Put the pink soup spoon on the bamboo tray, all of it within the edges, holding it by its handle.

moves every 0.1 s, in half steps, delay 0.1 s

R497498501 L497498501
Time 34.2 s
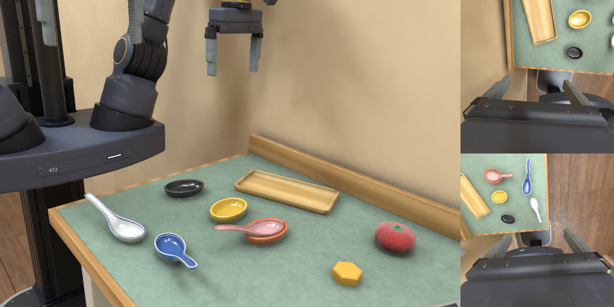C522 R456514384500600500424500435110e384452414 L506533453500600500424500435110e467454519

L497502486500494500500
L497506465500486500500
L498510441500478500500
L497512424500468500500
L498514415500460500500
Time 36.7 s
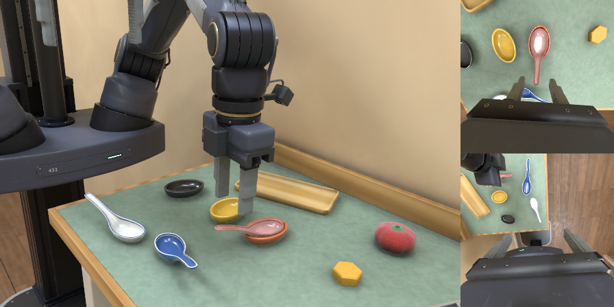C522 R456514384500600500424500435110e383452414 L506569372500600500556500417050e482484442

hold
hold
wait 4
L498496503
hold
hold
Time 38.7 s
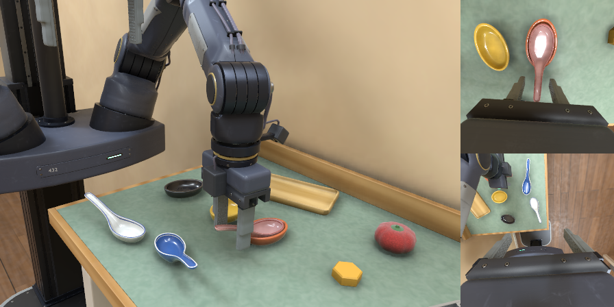C522 R456514384500600500424500435110e383452414 L506584372500600500556500417050e483489439

L497498501499498502460
L499498502500500500460
hold
L499498502500500500460
L499500502500500500473
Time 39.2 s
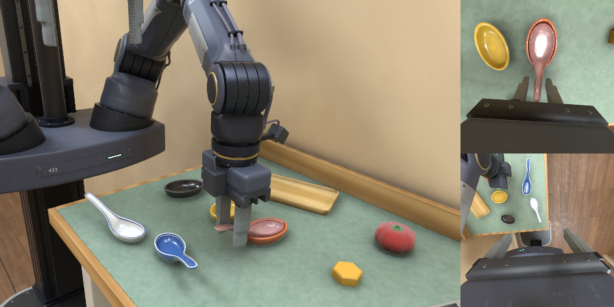C522 R456514384500600500424500435110e383452414 L506583372500600500557500418027e484489439

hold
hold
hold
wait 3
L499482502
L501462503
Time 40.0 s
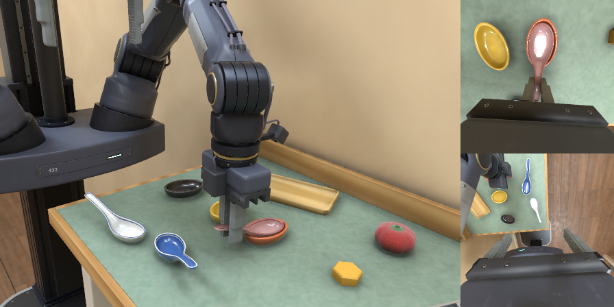C522 R456514384500600500424500435110e383452414 L506583372500600500557500418012e484489439

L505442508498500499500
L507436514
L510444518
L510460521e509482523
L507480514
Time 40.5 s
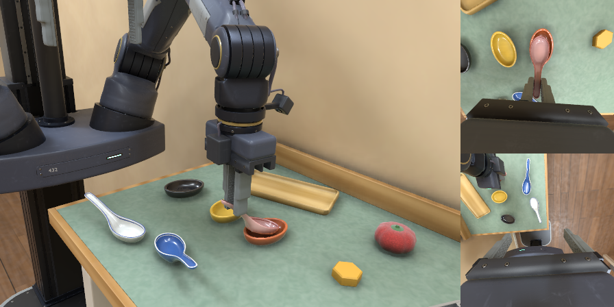C522 R456514384500600500424500435110e383452414 L507571375500600499557499418013e483483444

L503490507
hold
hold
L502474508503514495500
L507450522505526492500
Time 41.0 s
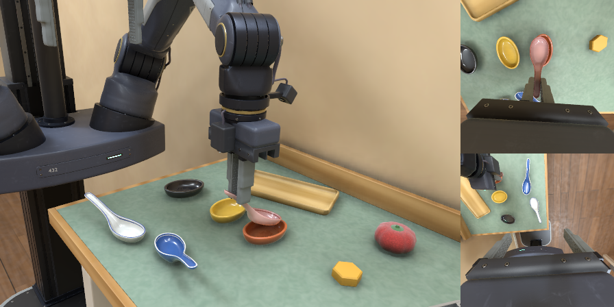C522 R456514384500600500424500435110e383452414 L508568376500600500557500418012e484482446

L517444547506536487500
L527460572506538487500
L533480588506540487500
L535496592504540486500
L534506591504540486500
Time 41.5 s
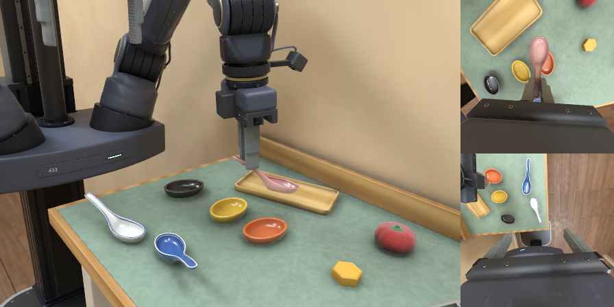C522 R456514384500600500424500435110e383452414 L513559390511599503530500404012e483471457

L534508594503540485500
L534508594502540487500
L535510590500538488500
L531518585499538487500
L530532579498540484500
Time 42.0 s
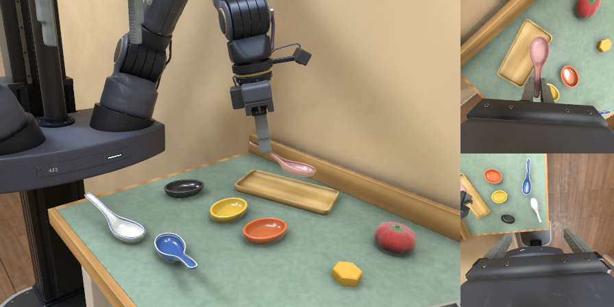C522 R456514384500600500424500435110e384453414 L522561413523597498494500400012e483462476

L522546557497540486500
L515556536499540487500
L505552518498536492500
L498542506498530496500
L497526501498518499500
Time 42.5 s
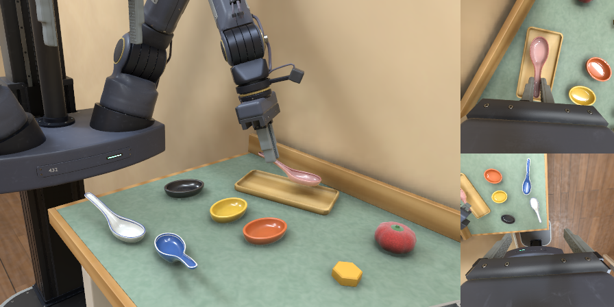C522 R456514384500600500424500435110e384453414 L527573426531594487459501409012e485461483

L498516499500508500500
hold
hold
hold
L497500501
L497504501
